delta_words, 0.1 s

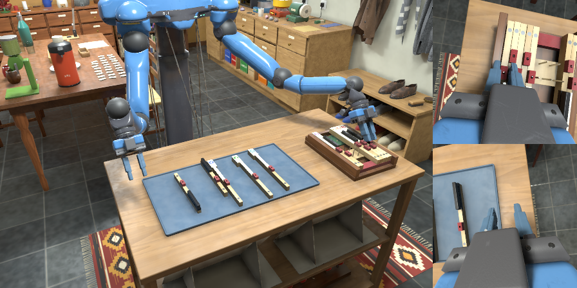R -270 647 874, 27 79 -55, -90 0 -44, 34. L 596 699 1159, 25 79 -56, -91 0 -40, 19. Base. Camera 775, -1 52 85, 100 2 0

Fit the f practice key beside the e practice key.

R right 0 L up 3 tipaway 0 open 9 B500500500
